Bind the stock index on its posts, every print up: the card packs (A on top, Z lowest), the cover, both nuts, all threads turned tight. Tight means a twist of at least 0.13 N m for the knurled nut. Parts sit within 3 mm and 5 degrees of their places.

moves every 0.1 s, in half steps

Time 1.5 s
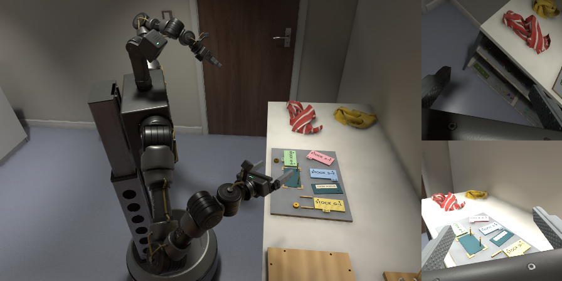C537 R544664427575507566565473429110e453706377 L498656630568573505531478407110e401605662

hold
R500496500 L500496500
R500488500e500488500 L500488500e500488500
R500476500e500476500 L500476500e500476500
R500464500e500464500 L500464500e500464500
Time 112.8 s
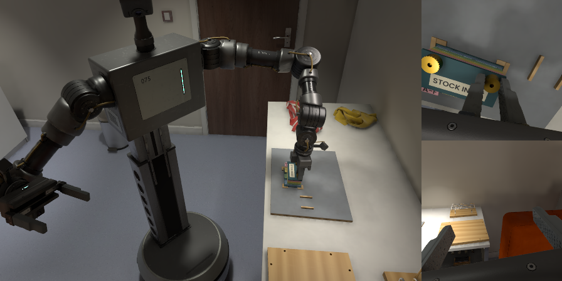C537 R417619350593507465468473409110e330661407 L579717469500600500484500401020e585615521

L500500500500628500500
L500500500500628500500e499480490
L500500500500630500500
L500500500500628500500
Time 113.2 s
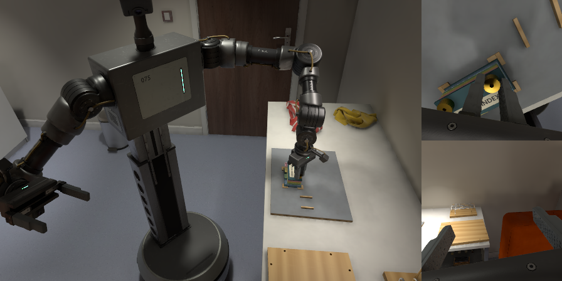C537 R417619350594507465468473409110e330660407 L579717469500600500413500451020e585611518

L500500500500628500500
L500500500500628500500e500496494
L500500500500628500500e501504502
L501500502500628500500
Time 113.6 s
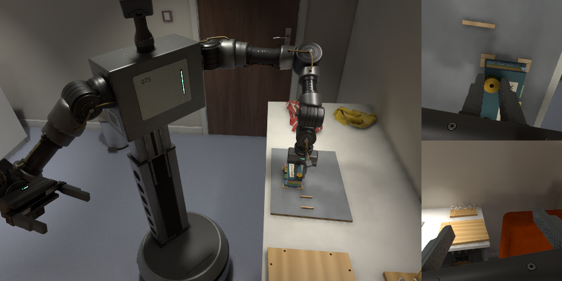C537 R417619350593507465468473409110e330661407 L578717469500600500407500537020e585610518

L500500500500628500500e500504500
L501500502500628500500
L501500502500622500510
L500500500500578500500
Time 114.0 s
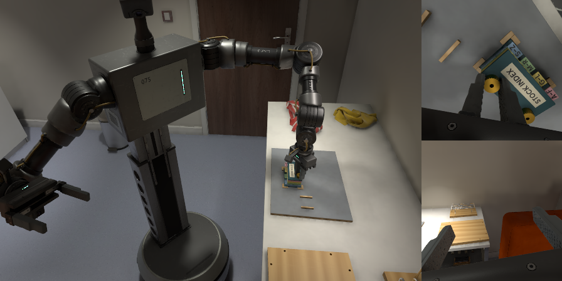C537 R417619350593507465468473409110e329661407 L579717469500600500466500594020e585609517

L500500500500534500500
hold
hold
hold
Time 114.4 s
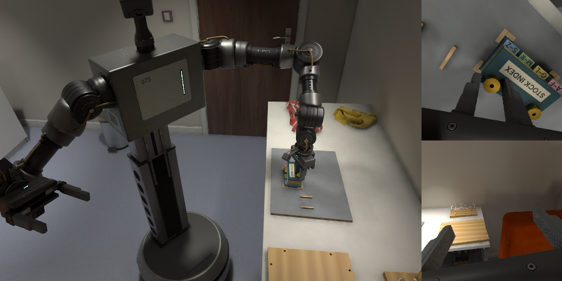C537 R417619350594507465468473409110e329661407 L579717469500600500473500596030e585609517

L500498500500448500500
L500498500500400500500
L500500500500374500500
L500500500500372500500
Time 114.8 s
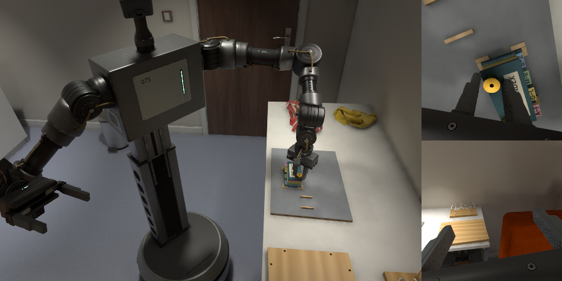C537 R417619350594507465468473409110e329661407 L579717469500600500420500560030e585611519

L501500502500370500500
L500500500500372500500
L500500500500372500500
L500500500500372500500e499514504
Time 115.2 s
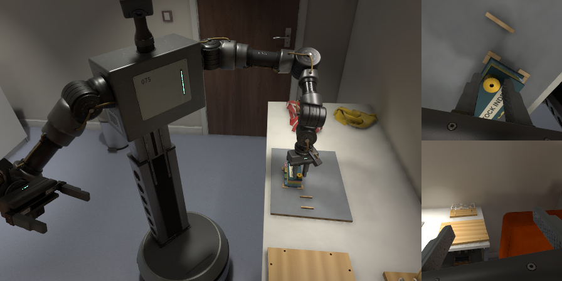C537 R417619350594507465468473409110e329661407 L579717469500600500403500475030e585616521

L500500500500372500500
L498500501500370500500
L498500501500372500500
L500500500500370500500
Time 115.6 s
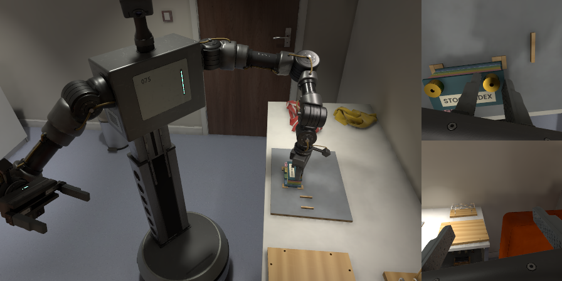C537 R417619350594507465468473409110e330661407 L578717469500600500460500408030e585619523

L500500500500372500500
L500502500500372500500e498510501
L500500500502372499500
L500500500500370500500
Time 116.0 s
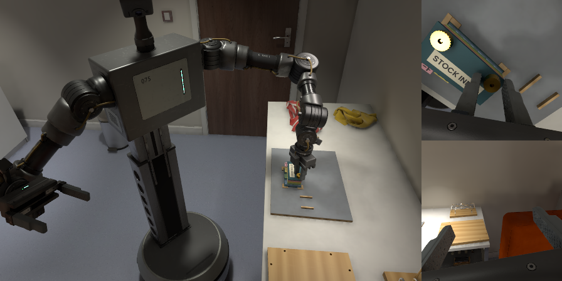C537 R417619350594507465468473409110e330661407 L578717469500600500546500411030e584622524

L500500500500370500500
L501500502500370500500e500502500
L500500500500372500500
L500500500500372500500
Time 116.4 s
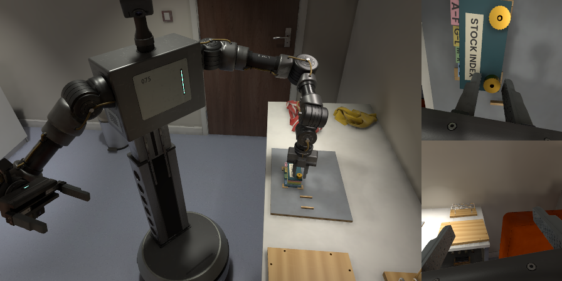C537 R417619350593507465468473409110e330661407 L578717469500600500598500481030e584624525

L500500500501372502500e500498500
L500500500501372502500
L500498500500372500500e500500500
L498500501500380500480
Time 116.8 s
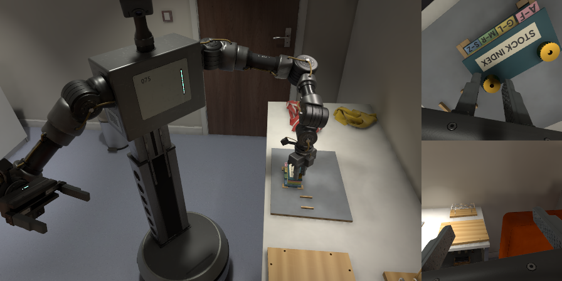C537 R417619350594507465468473409110e330661407 L578717470500600500576500564030e584625525

L500500500500422500500
hold
L500500500500494500500
L500500500500508500500
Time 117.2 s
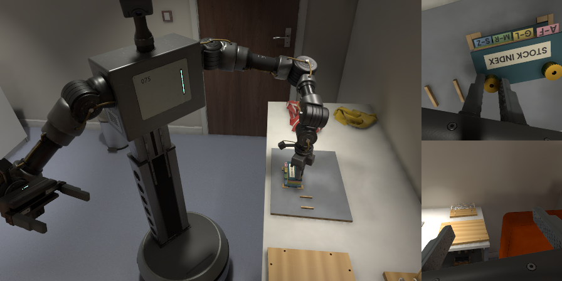C537 R417619350594507465468473409110e330661407 L578717469500600500559500581020e584626525

L500500500500550500500
L500500500500596500500
L500500500500622500500e502484493
L500500500500628500500
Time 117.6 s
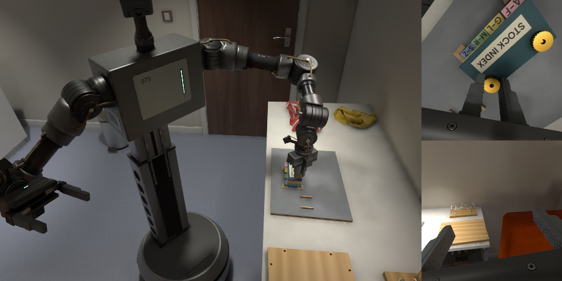C537 R417619350594507465468473409110e330661407 L578717470500600500596500529020e584624525

L500500500500628500500
L500500500500630500500e503482495
L500500500500630500500
L500500500500630500500e502480493
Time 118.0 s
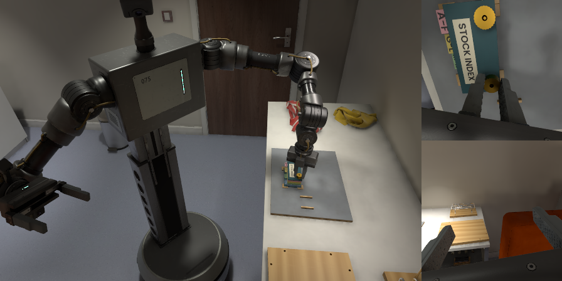C537 R417619350593507465468473409110e330661407 L579717469500600500582500443020e585621523

L500500500500630500500
L500500500500630500500
L500500500500628500500e502480491
L500500500500628500500
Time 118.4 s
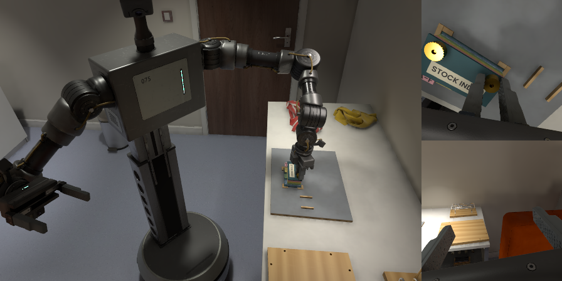C537 R417619350593507465468473409110e330661407 L579717469500600500507500400020e585617522

L498500501500628500500
L498500501500628500500e500480494
L500500500500628500500
L500500500500630500500
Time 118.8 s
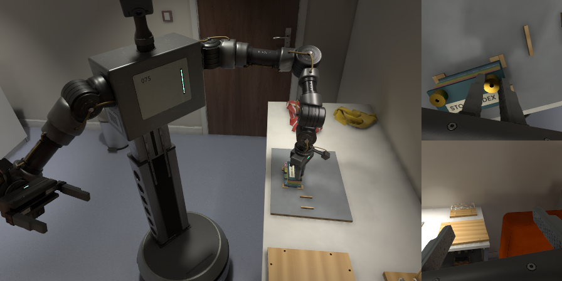C537 R417619350593507465468473409110e330660407 L579717469500600500426500432020e585613520

L501500502500628500500e500478492
L501500502501630502500
L501500502501630502500e500492494
L501500502500628500500
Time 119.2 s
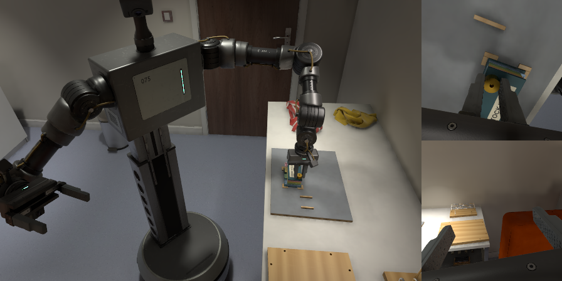C537 R417619350593507465468473409110e330661407 L578717469500600500401500516020e585610518

L501500502500628500500e500502500
L501500502500628500500
L501500502500628500500
L501500502500620500510
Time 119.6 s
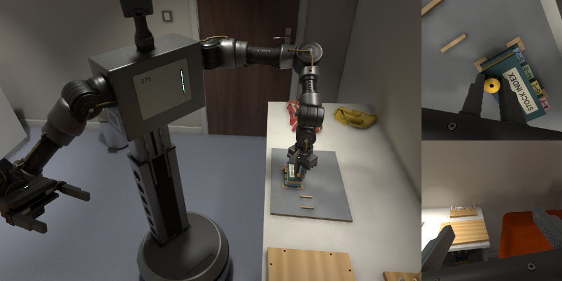C537 R417619350593507465468473409110e330661407 L579717469500600500450500586020e585609517

L500500500500580500500
hold
L500498500500506500500
L500498500500492500500
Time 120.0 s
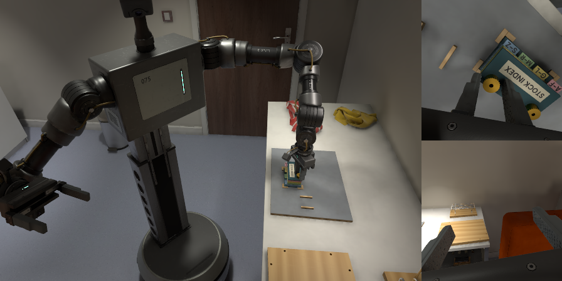C537 R417619350594507465468473409110e330661407 L578717470500600500472500596030e585608516

L500498500500450500500
L500500500500404500500
L501500502500378500500
L500502500500372500500
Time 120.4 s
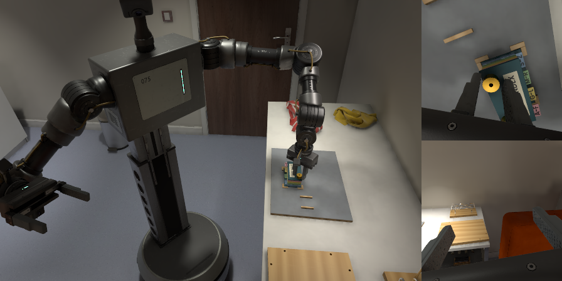C537 R417619350594507465468473409110e330661407 L578717470500600500419500559030e585611518

L500500500500370500500
L500500500500372500500
L500500500500370500500e500514508
L500500500500372500500
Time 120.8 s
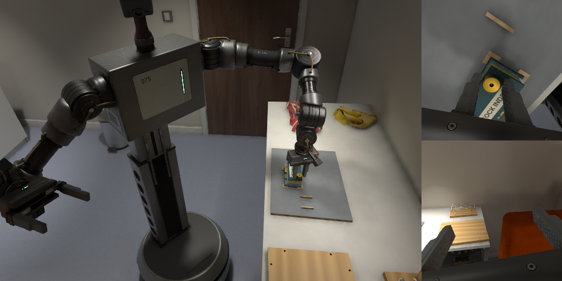C537 R417619350594507465468473409110e330661407 L579717469500600500403500474030e585615521

L500500500500372500500
L500500500500370500500
L500500500500372500500
L500500500500372500500e499512502
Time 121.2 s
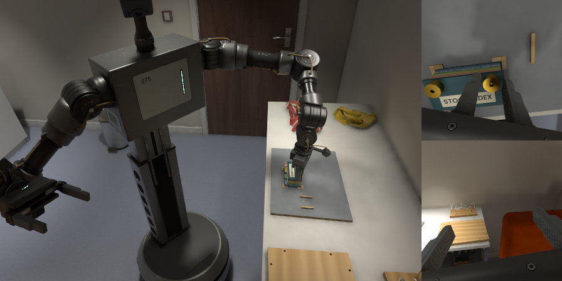C537 R417619350594507465468473409110e330661407 L579717469500600500460500408030e585619523

L500500500500372500500
L500500500500372500500
L501500502502370501500
L500500500500372500500
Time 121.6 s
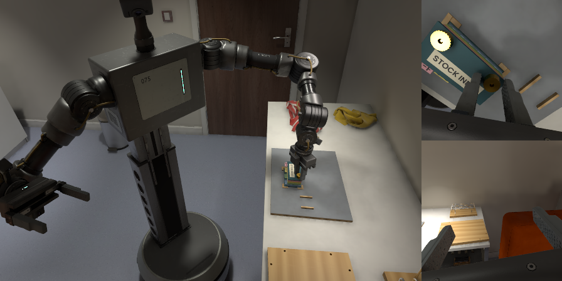C537 R417619350594507465468473409110e330661407 L579717470500600500547500412030e584622524

L500500500500372500500
L498500501500372500500e499510502
L500500500500372500500e500500500
L500500500500372500500e501494496
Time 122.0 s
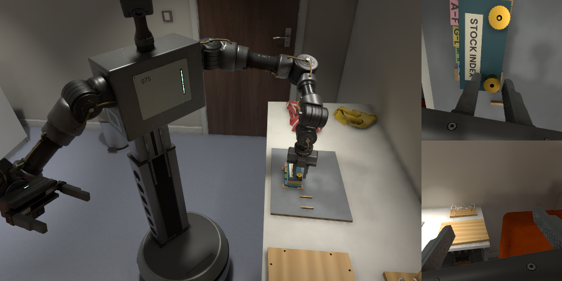C537 R417619350593507465468473409110e330661407 L579717470500600500598500481030e584624525

L500500500500370500500
L499500498500372500500e499500498
L500500500501372502500
L500500500501380502480e500502500
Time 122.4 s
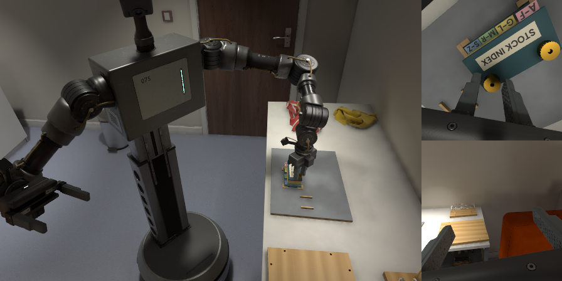C537 R417619350594507465468473409110e330661407 L579717469500600500576500565030e584624525

L499500502500420500500
hold
hold
hold
hold
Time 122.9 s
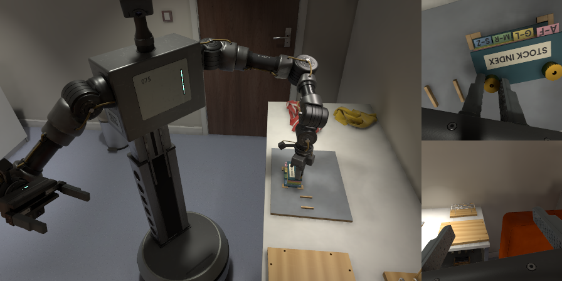C537 R417619350593507465468473409110e330661407 L578717470500600500559500581020e584624525

L500500500500550500500
L500500500500600500500
L500498500500624500500
L500498500500626500500e502482493
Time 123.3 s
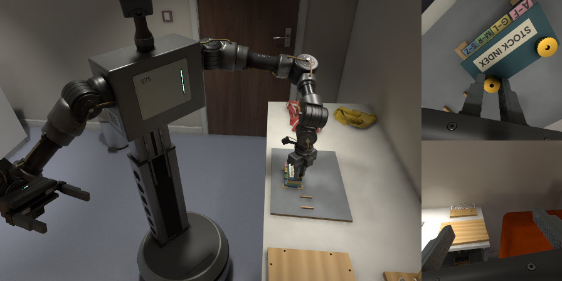C537 R417619350593507465468473409110e330661407 L578717470500600500592500539020e584623524

L500498500500630500500
L500498500500628500500
L500498500500628500500e502480491
L500498500500628500500
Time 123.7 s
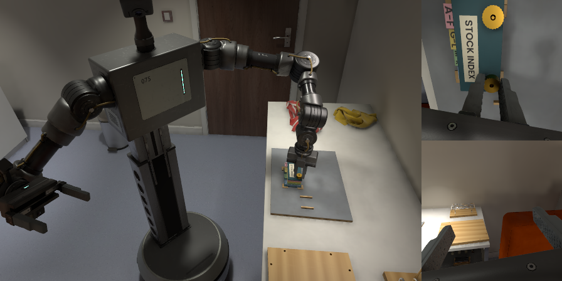C537 R417619350593507465468473409110e330661407 L579717469500600500588500452020e585620523

L500498500500628500500
L500500500500630500500e502480491
L500498500500628500500
L501498502500630500500
